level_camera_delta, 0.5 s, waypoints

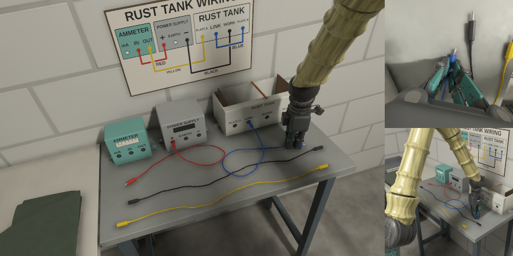R 285 666 667, 0 100 0, -9 0 -100, 10. Camera 1503, -7 64 77, 99 11 0

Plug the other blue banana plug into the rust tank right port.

R503469506509489500490
